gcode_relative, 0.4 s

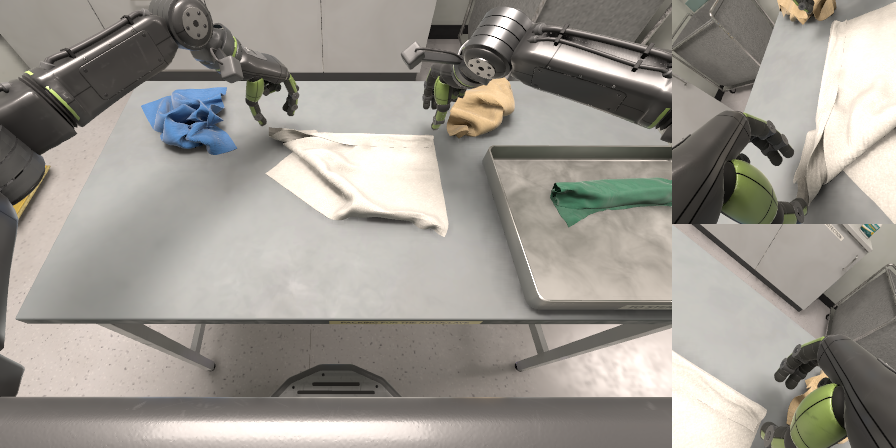R 615 -191 899, 1 0 -100, 100 0 1, 43, tips 15 18 124, 24 75 125, 7 76 125, -10 40 66, -21 39 60. L 618 120 896, 0 -1 -100, -58 81 0, 43, tips 15 -18 124, 24 -75 125, 6 -75 125, -10 -40 66, -21 -39 60. Base. Head 0 58. Camera 93 0 1326, 53 0 -85, 0 -100 0

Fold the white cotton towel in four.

T1 G91 G1 X-44.9 Y3.6 Z6.8 A0.0 B0.0 C0.0 S42.6
T2 G91 G1 X-19.6 Y-2.4 Z5.1 A0.0 B0.1 C4.7 S43.0
